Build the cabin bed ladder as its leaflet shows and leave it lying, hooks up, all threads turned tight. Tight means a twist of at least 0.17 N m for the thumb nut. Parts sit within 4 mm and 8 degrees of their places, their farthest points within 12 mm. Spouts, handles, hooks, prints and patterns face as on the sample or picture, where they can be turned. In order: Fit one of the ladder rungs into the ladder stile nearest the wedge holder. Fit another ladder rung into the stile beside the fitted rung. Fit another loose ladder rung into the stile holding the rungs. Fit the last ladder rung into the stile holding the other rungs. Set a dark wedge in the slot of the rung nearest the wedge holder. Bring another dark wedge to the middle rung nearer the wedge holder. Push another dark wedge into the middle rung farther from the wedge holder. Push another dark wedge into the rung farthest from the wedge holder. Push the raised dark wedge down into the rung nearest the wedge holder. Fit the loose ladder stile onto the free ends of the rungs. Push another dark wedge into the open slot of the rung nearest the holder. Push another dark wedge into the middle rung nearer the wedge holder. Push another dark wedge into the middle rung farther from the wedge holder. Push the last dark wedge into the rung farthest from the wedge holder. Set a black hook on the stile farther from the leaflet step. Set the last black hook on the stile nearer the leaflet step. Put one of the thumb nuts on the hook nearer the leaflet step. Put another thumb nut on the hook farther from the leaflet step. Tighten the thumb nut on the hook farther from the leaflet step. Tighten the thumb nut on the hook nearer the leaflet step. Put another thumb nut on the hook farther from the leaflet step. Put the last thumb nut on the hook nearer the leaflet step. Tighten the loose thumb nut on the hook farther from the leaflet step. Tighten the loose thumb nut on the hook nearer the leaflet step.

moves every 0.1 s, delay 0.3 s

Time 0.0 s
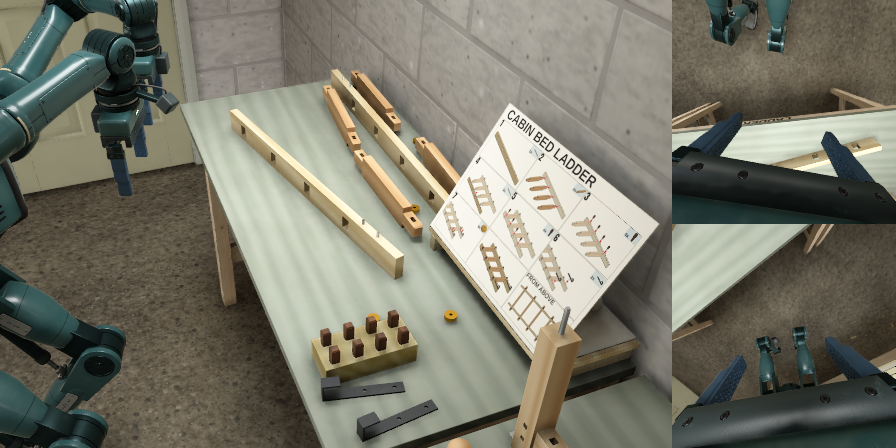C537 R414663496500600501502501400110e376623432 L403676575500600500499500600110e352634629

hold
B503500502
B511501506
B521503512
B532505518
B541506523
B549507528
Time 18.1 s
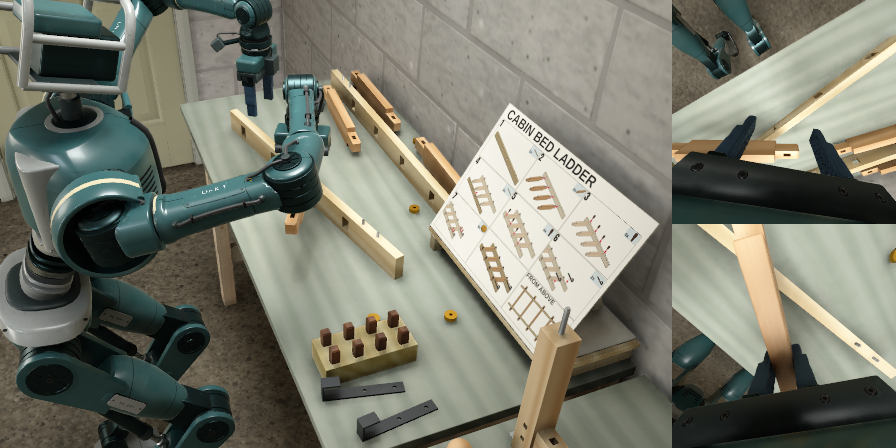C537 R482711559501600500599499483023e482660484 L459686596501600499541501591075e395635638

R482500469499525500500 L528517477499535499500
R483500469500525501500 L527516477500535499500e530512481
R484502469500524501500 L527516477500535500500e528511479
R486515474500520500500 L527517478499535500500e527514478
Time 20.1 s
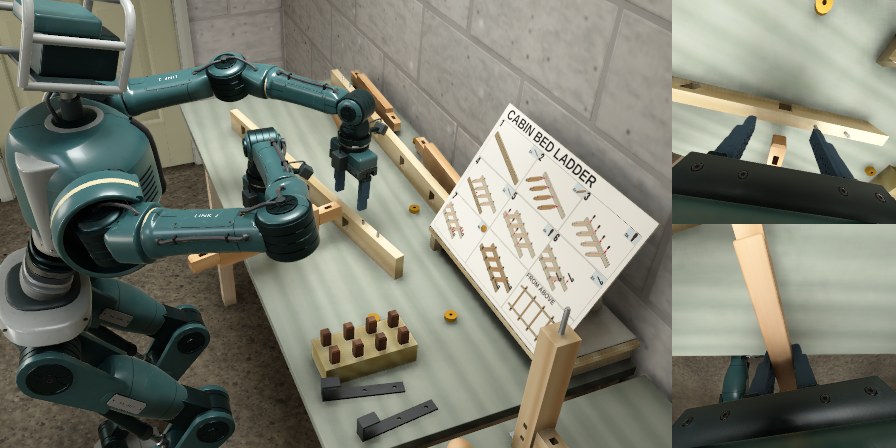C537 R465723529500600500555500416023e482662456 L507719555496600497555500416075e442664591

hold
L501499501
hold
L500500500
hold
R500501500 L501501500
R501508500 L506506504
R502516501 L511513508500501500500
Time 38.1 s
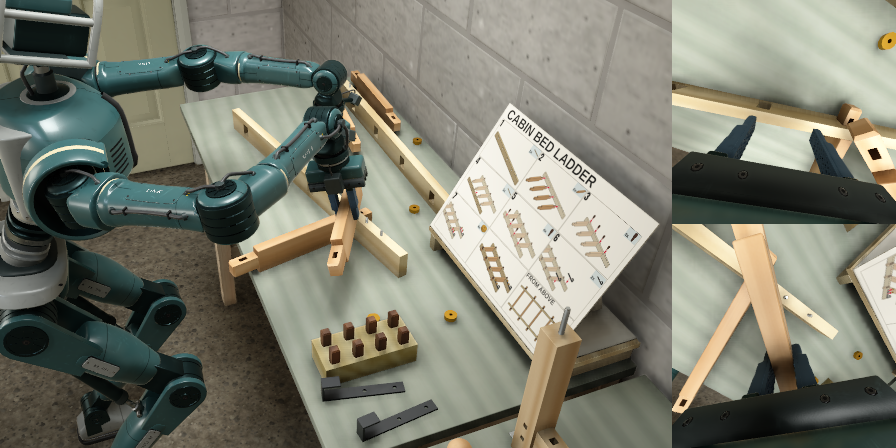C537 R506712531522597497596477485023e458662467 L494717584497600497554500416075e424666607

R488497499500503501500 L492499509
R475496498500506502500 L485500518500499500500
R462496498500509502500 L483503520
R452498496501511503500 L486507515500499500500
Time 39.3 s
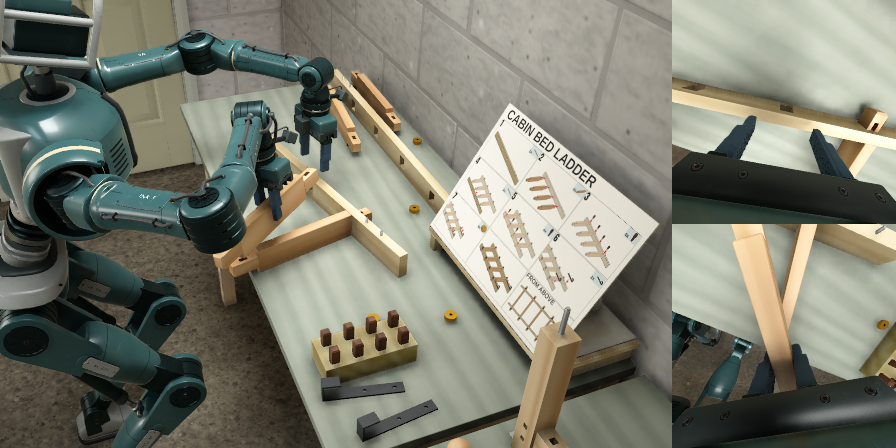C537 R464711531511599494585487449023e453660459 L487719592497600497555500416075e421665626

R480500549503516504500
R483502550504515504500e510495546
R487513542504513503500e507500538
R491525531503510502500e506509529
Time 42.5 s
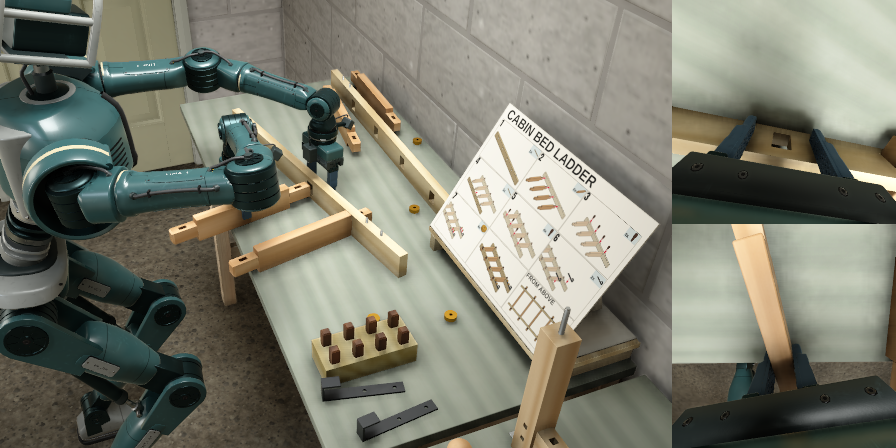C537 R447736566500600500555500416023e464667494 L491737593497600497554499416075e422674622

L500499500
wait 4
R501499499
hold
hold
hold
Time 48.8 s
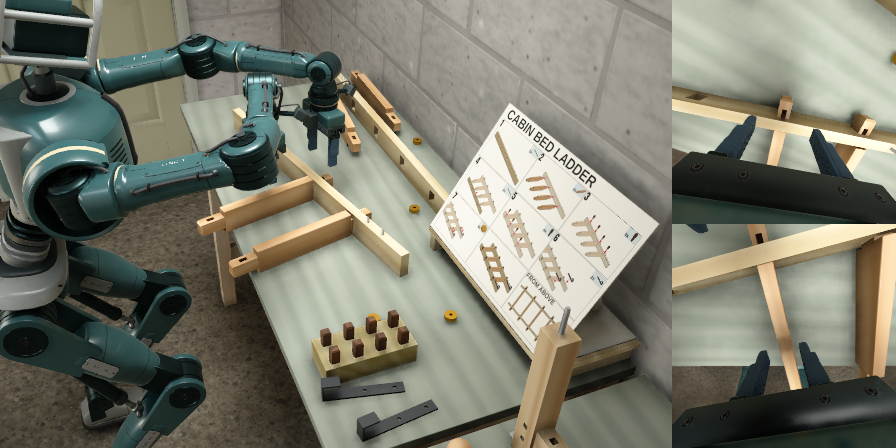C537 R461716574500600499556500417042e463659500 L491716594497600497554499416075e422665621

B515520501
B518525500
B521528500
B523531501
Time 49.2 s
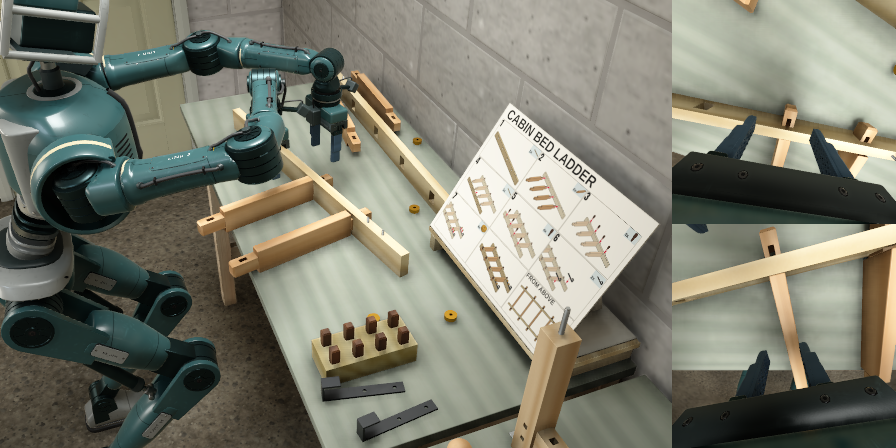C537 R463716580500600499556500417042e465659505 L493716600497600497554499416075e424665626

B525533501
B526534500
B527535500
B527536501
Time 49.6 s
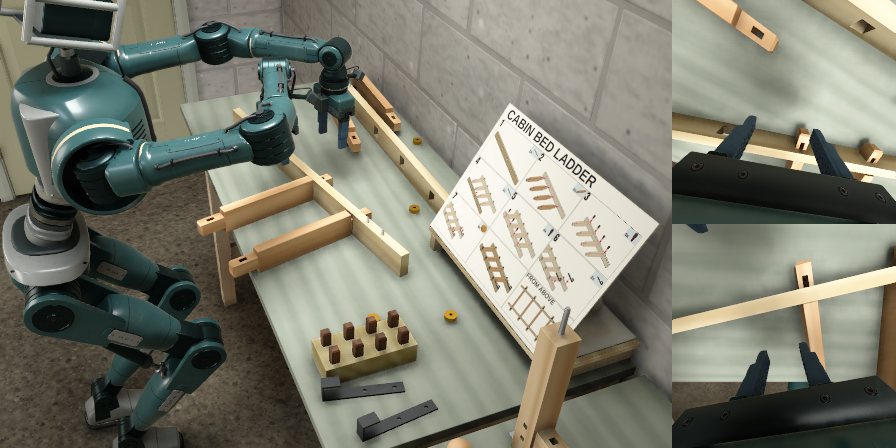C537 R467716596500600499556500417042e469659520 L498716616497600497554499416075e428665640

B526535501
B525533500
B523531500
B521528501
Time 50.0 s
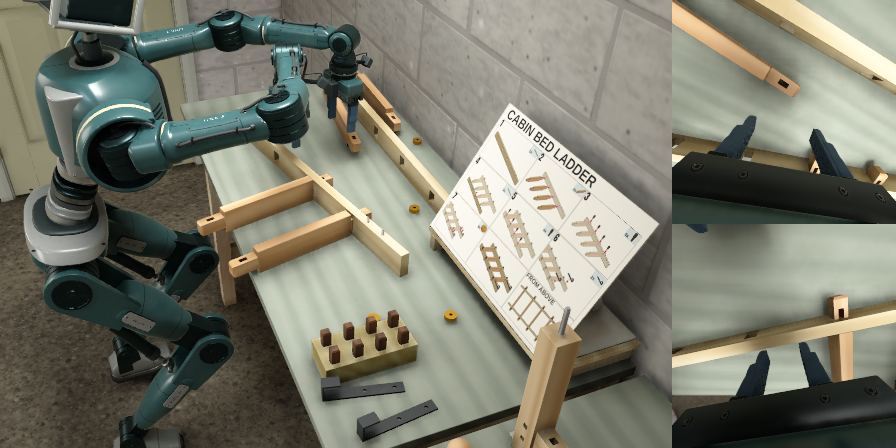C537 R473716616500600499556500417042e475659539 L503716636497600497555499416075e433665660

B518524501
B515520500
B512516500
B508511500
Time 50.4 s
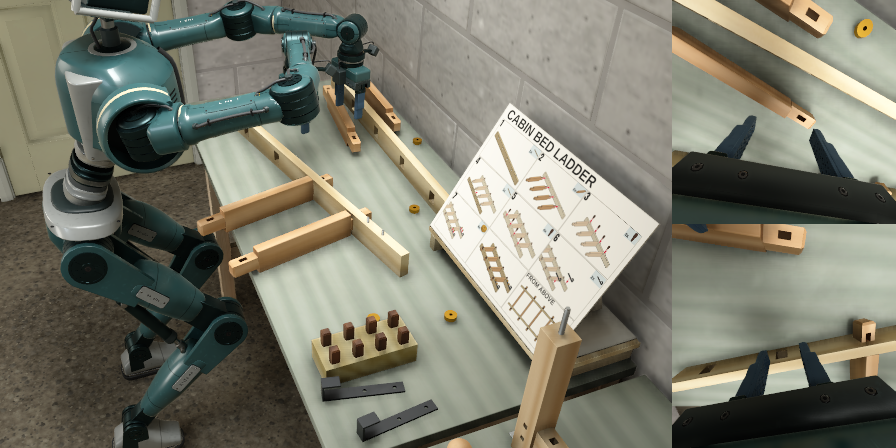C537 R477716632500600499557500418042e479659556 L508716652497600497555499416075e438665676

B504505500
hold
hold
hold
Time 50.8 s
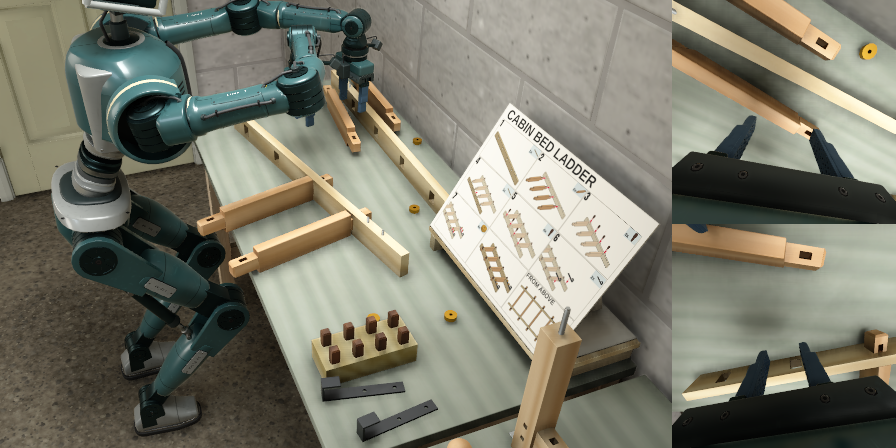C537 R479717640500600499557499417042e482659565 L510717660497600497555499416075e440665685

hold
R506500507501492498500 L496500510
R513499514503483496500 L491499522
R520499523505475495500 L487498535
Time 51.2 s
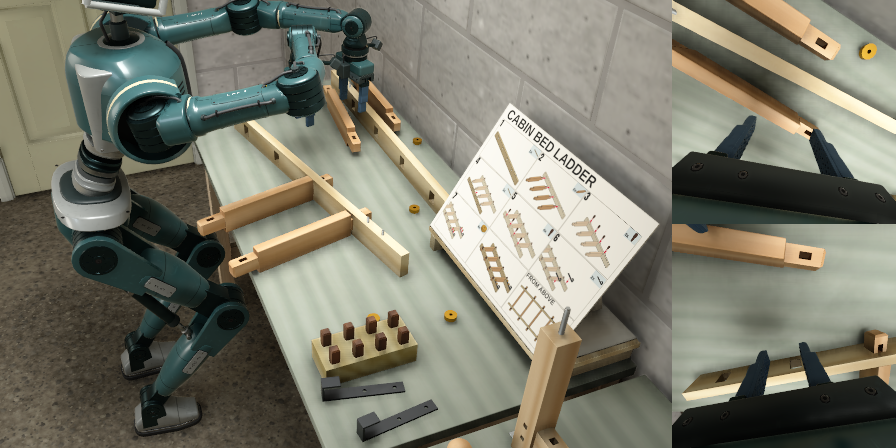C537 R479716639500600499557500417042e482659565 L510716659497600497555499416075e440665685

R524500528507469494500 L484498543
R526500530509467495500 L483498547e480495540
R526499530509466496500 L482498547
R525499530510466496500e500510512 L482497547
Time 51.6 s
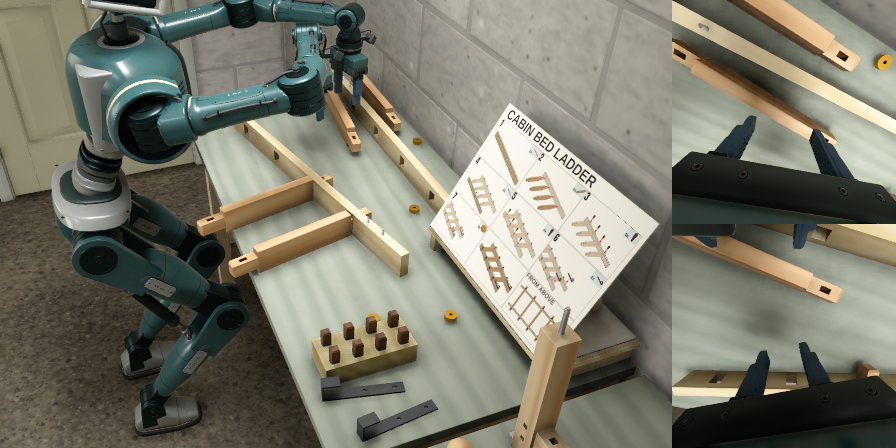C537 R486716647505600506578500438042e482661568 L506716671498600497555499416075e437664696

R524500531510466497500e499512514 L482498548
R522504530510466499500e498517518 L482498547
R520510527510468500500e497520520 L482498547
R513517517507479500500 L482499546
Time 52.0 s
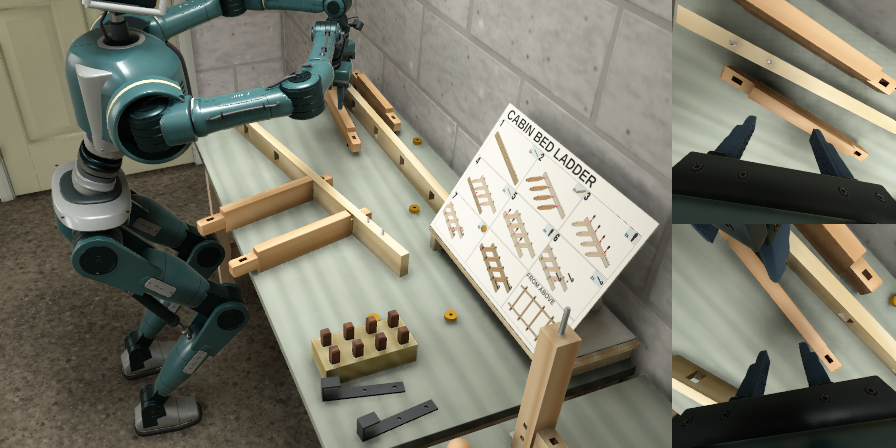C537 R497716660503597523599500484042e482665573 L498715692498600497555499416075e428663713

R506520508503490500500 L483500543
R502513503 L488504532
L493508520
L497506509
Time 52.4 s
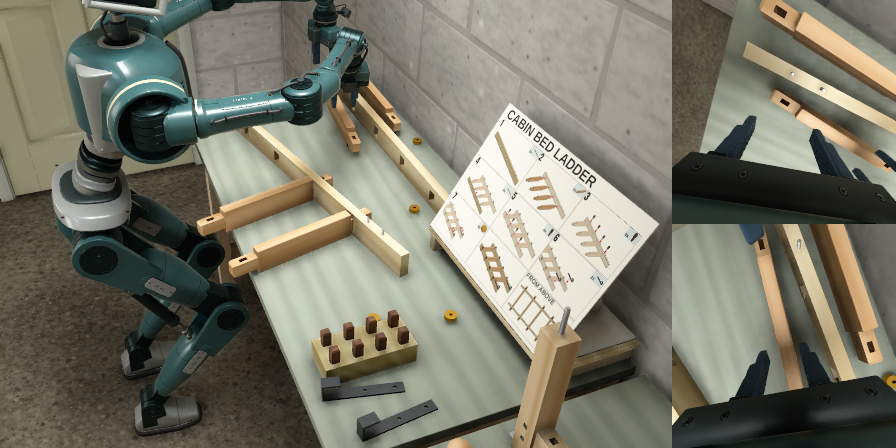C537 R504721670492594533597500523042e481673582 L490714713498600497555499416075e418663724

L499502502
hold
hold
L500500500
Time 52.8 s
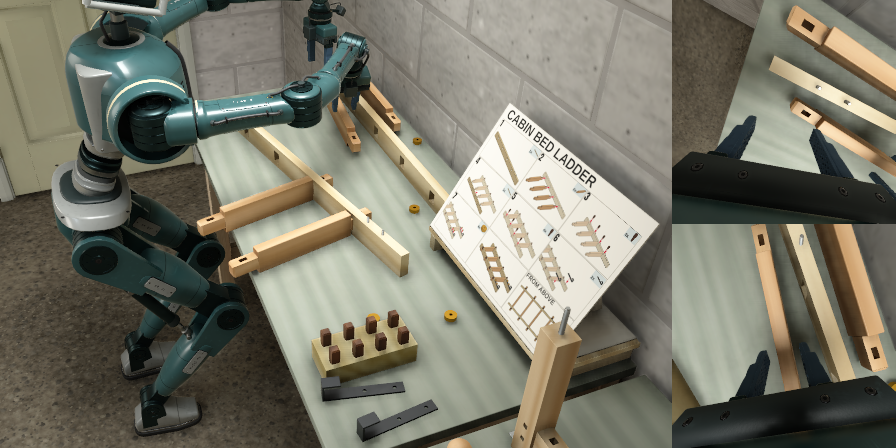C537 R505723670492594533597500524042e481675582 L487717720497600497555499416075e413665728

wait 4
L500500499
hold
hold
hold
R497505510
R494510519
R494516520
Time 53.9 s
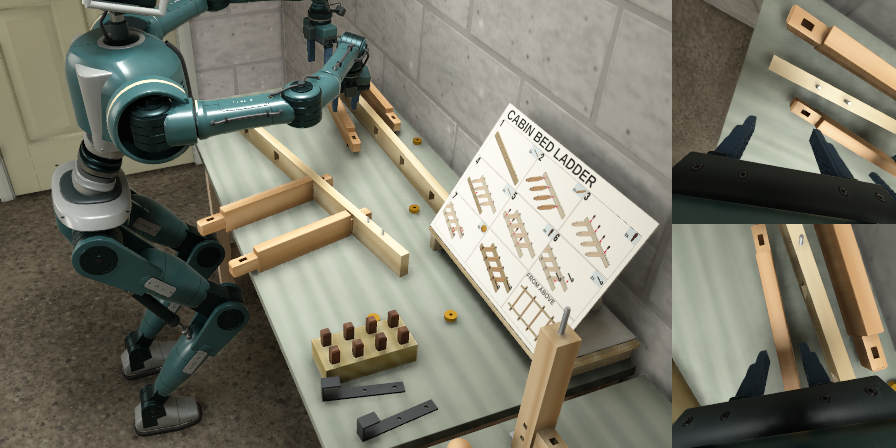C537 R505723670492594533597500524042e481675582 L487716720497600497555499416075e413665728

R496521516
R498522511
R499518507
R499510504
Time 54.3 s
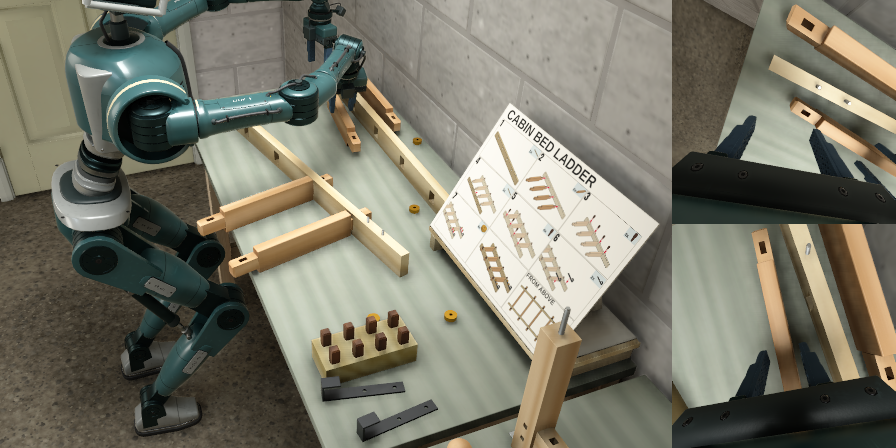C537 R503729677492594533597500524042e479678589 L487717720497600497555499416075e413665728

hold
R500500500
R500500500500500500460
R500500500500500500460
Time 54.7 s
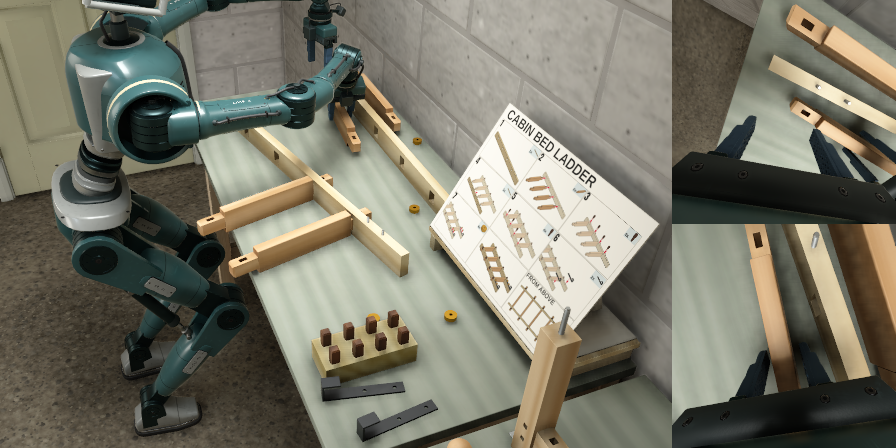C537 R502735680492594533597500524042e477682593 L487717720497600497555499416075e413665728

R500500500500500500463
hold
hold
hold
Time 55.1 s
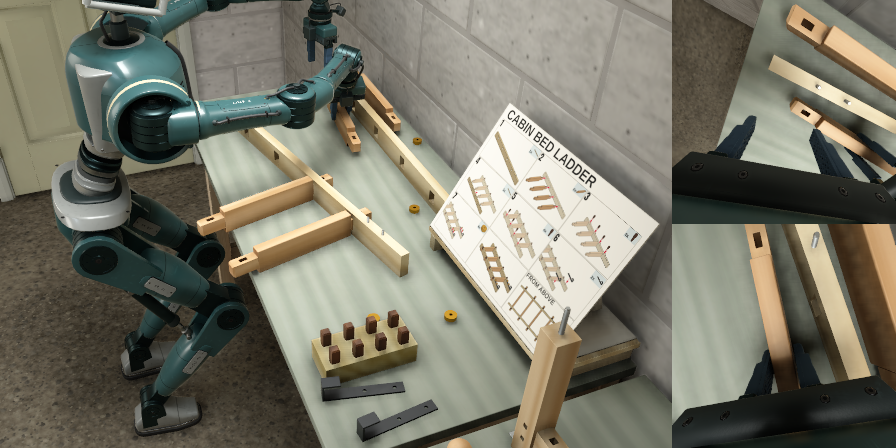C537 R502735680492594533597500524024e477682593 L487717720497600497555499416075e413665728

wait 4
R500500499
hold
hold
hold
R500492500 L490500496e492496506
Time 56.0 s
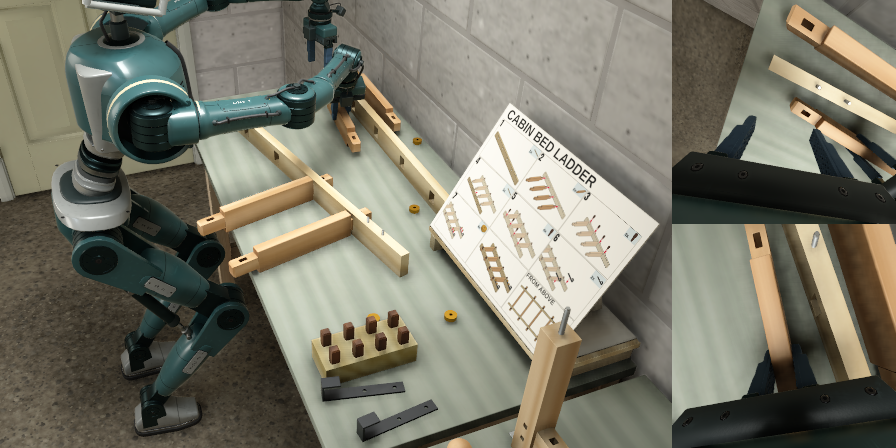C537 R502735680492594533597500524023e477682593 L487717720497600497555499416075e413665728

R500482500 L479500492e481495513
R500469500 L468499489
R500461500 L462500486
R500459500e499476499 L468500488
R500462500e498476501 L478499492
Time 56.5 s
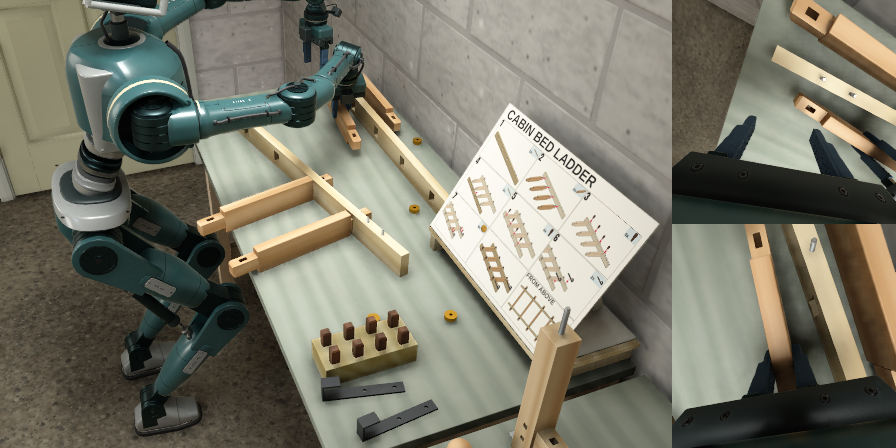C537 R502732680492594533597500524023e477680593 L483717718497600498555499416075e409664731

R500471500 L489500495
R500481500 L496500498
R500490500
hold
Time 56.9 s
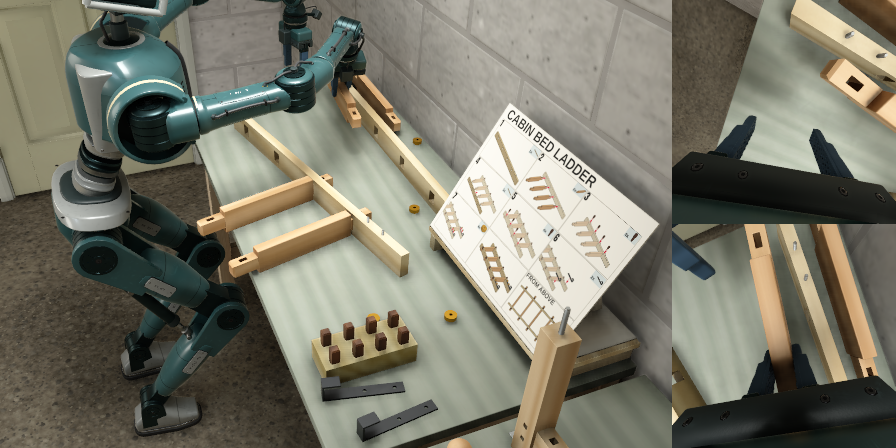C537 R502715680492594533597500524023e477671593 L469717713498600498555499416075e398664738

hold
hold
hold
B499499500
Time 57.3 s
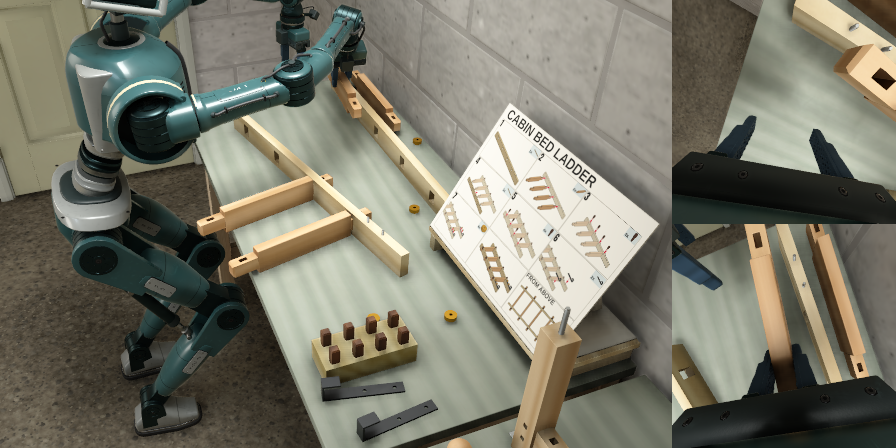C537 R502710680492594533597500524023e477668593 L468717713497600497555499416075e398664738

B493497500
L500500500 B482493500
B468489500
B457485500
B450482500
B445480500
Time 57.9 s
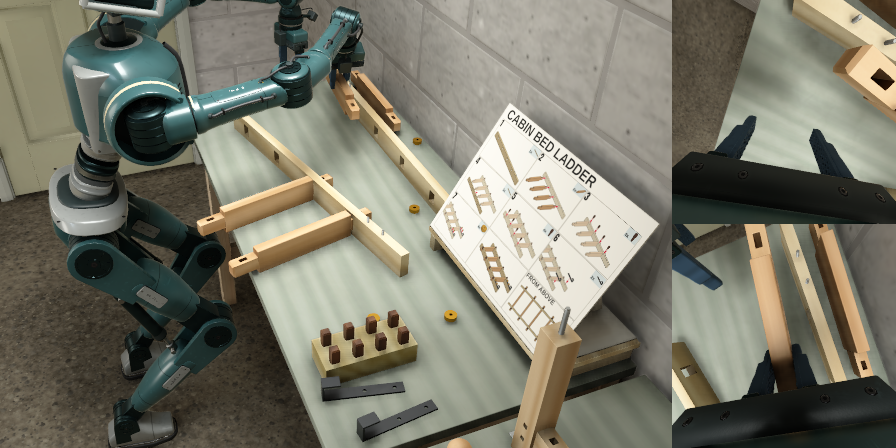C537 R500711677491594533597500524023e474668591 L465717711497600497555499416075e395664735

B444480499
B445480499
B451482500
B459485500
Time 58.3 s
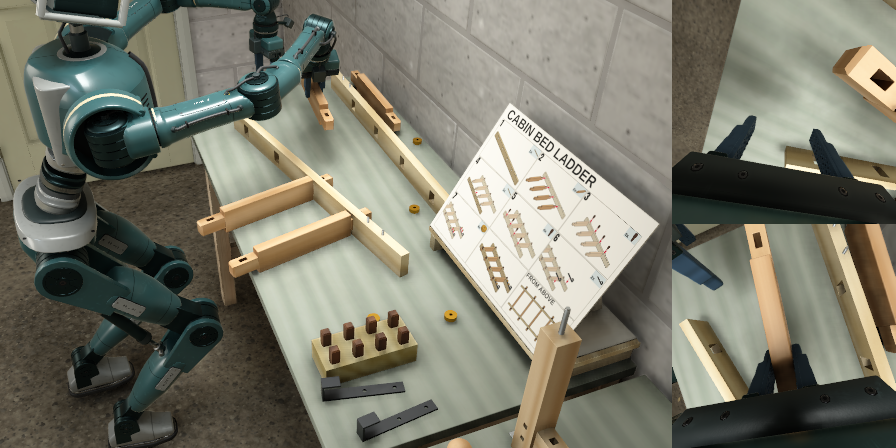C537 R482710662492594533597500524023e457668576 L448717696497600497555499416075e378664720

B470489500
B482494500
hold
hold
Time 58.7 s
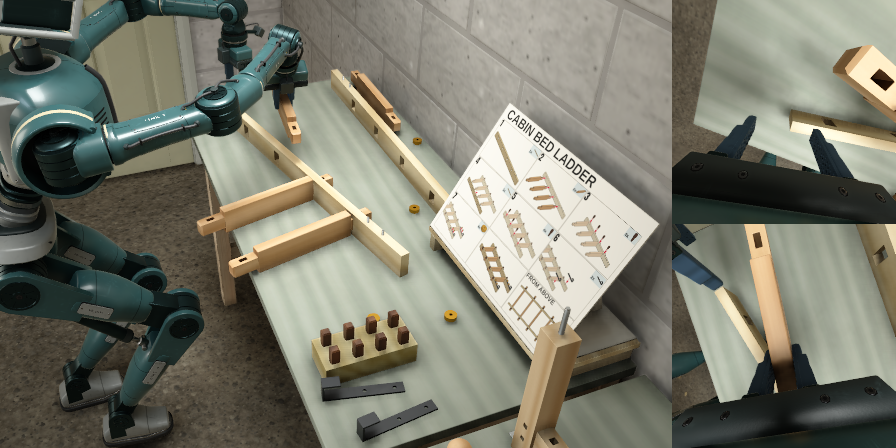C537 R464710647492594533597500524023e439668560 L430716680497600497555499416075e360664705

hold
hold
hold
hold
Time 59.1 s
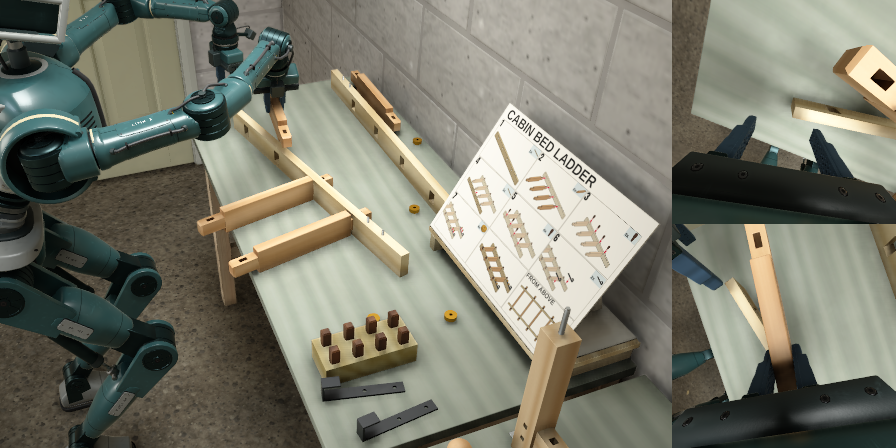C537 R461711644492594533597500524023e435668558 L427717677497600497555499416075e357664702

R496499495500504500500
R491498490500508500500
R488498484500512500500
R484499480500515500500
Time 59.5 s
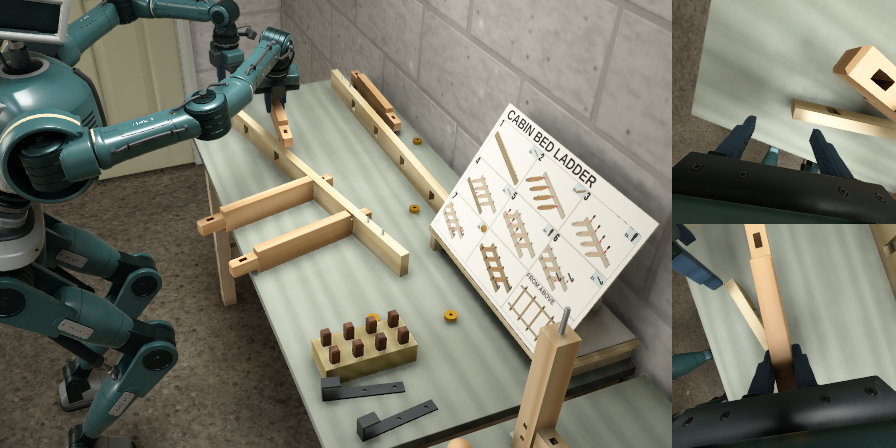C537 R460710644492594533597500523023e436668556 L427717677497600497555499416075e357664702

R482499478500517500500
R482499478500517501500
R482499479500517501500e503490476
R482499478500517501500
